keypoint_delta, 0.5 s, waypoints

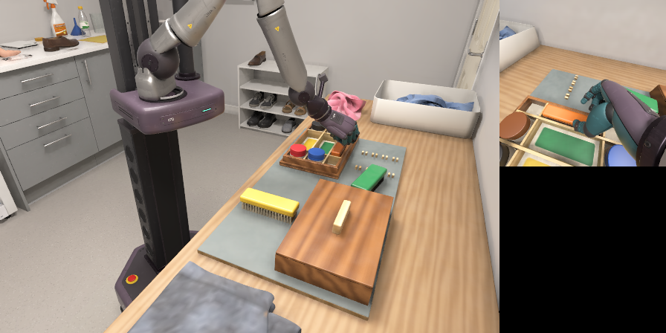R 306 471 975, 25 85 45, 87 0 -48, 23, tips 14 20 124, 15 74 125, 6 43 74, -10 40 66, -22 40 59. Base. Camera 1359, 0 51 86, 100 0 0

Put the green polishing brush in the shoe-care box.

R519493371505499505521500477t500489500i500510500m499501500r500500500l501499501 B500500500
